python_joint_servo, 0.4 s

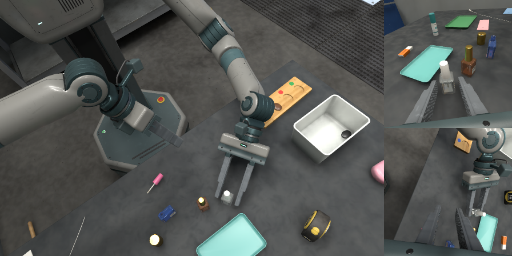R joints 85 18 -89 104 -107 69 161, 602 89 164, 23 36 -91, 91 26 33, 33. L joints 34 25 -26 77 76 -54 132, 770 142 19, 49 -71 -50, -82 -57 0, 46. Torso joints 720. Camera 920 54 724, -49 14 -86, 50 85 -14
right.servo_j([1.491, 0.308, -1.561, 1.822, -1.875, 1.198, 2.805])
right.gripper.move(0.033)
left.servo_j([0.587, 0.438, -0.459, 1.349, 1.321, -0.937, 2.295])
left.gripper.move(0.046)
torso.move(0.720)

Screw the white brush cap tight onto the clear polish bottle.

left.servo_j([0.569, 0.477, -0.442, 1.406, 1.331, -0.957, 2.323])
